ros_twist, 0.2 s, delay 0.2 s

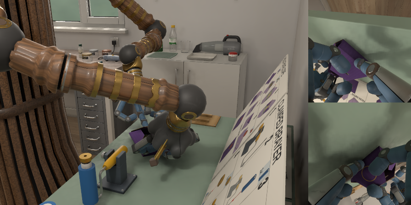R 626 -103 14, -46 42 -78, -57 53 63, 14, tips 0 1 178, 34 0 133, 0 35 132, -34 0 132. L 503 10 28, 47 -43 -77, -57 52 -64, 11, tips 0 -3 177, 34 0 132, 0 -34 132, -34 0 132. Base. Camera 1005 -828 475, -46 82 -35, 88 48 -2

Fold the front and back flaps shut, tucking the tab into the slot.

right_twist: {linear: {x: 0.000, y: 0.000, z: 0.000}, angular: {x: 0.00, y: 0.00, z: 0.00}}
right_gripper: {position: 0.015}
right_thumb: {thumb_x: 0.000, thumb_y: 0.000, thumb_z: 0.000}
right_index: {index_x: 0.000, index_y: 0.000, index_z: 0.000}
right_middle: {middle_x: 0.000, middle_y: 0.000, middle_z: 0.000}
right_ring: {ring_x: 0.000, ring_y: 0.000, ring_z: 0.000}
left_twist: {linear: {x: 0.003, y: -0.008, z: -0.021}, angular: {x: -0.14, y: -0.13, z: 0.00}}
left_gripper: {position: 0.017}
left_thumb: {thumb_x: 0.000, thumb_y: 0.004, thumb_z: 0.005}
left_index: {index_x: 0.000, index_y: 0.000, index_z: 0.000}
left_middle: {middle_x: 0.000, middle_y: 0.000, middle_z: 0.000}
left_ring: {ring_x: 0.000, ring_y: 0.000, ring_z: 0.000}
cmd_vel: {linear: {x: 0.000, y: 0.000}, angular: {z: 0.00}}
